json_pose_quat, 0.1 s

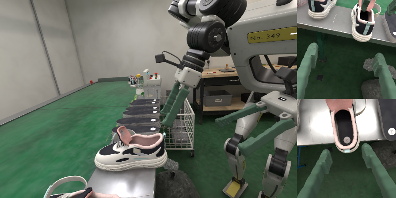R 723 -133 168, 34 -28 -90, -64 -76 0, 60. L 648 32 142, 65 -58 -50, -67 -75 0, 108. Camera 1009 148 363, -58 -75 -32, -77 63 -8
{"right": {"position": [0.723, -0.133, 0.168], "rotation": [0.077, 0.915, -0.335, 0.213], "gripper": 0.060}, "left": {"position": [0.648, 0.032, 0.142], "rotation": [0.178, 0.809, -0.310, 0.467], "gripper": 0.108}}

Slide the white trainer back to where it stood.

{"right": {"position": [0.726, -0.134, 0.144], "rotation": [0.095, 0.903, -0.334, 0.254], "gripper": 0.100}}
